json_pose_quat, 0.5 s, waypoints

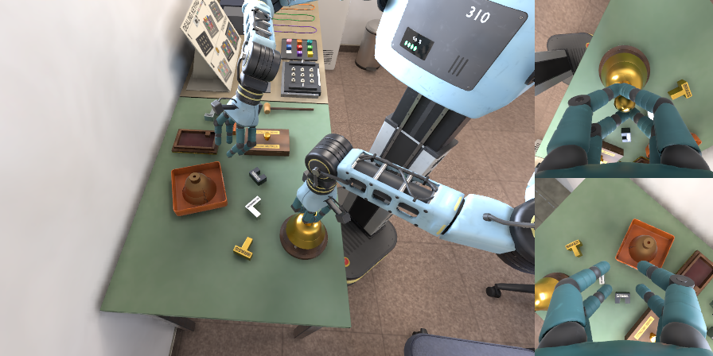R 492 -214 220, 47 3 -88, 6 -100 0, 35, tips 19 -26 131, 19 25 131, -19 25 131, -19 -25 131. L 417 34 150, 0 0 -100, 100 -7 0, 0, tips 20 0 126, 19 -8 130, -19 3 126, -19 10 132. Base. Camera 690 212 749, -34 -45 -83, -81 59 1
{"right": {"position": [0.492, -0.214, 0.220], "rotation": [0.008, -0.970, -0.028, -0.243], "gripper": 0.035, "thumb": [0.019, -0.026, 0.131], "index": [0.019, 0.025, 0.131], "middle": [-0.019, 0.025, 0.131], "ring": [-0.019, -0.025, 0.131]}, "left": {"position": [0.417, 0.034, 0.150], "rotation": [0.001, 0.733, 0.680, -0.002], "gripper": 0.000, "thumb": [0.020, 0.000, 0.126], "index": [0.019, -0.008, 0.130], "middle": [-0.019, 0.003, 0.126], "ring": [-0.019, 0.010, 0.132]}, "base": [0.000, 0.000, 0.000]}

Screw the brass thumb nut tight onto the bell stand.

{"right": {"thumb": [0.019, -0.025, 0.131]}, "left": {"position": [0.417, 0.034, 0.152], "rotation": [0.001, 0.896, 0.444, 0.000], "thumb": [0.018, -0.003, 0.125], "index": [0.019, 0.009, 0.121], "middle": [-0.019, 0.011, 0.122], "ring": [-0.019, -0.012, 0.120]}}
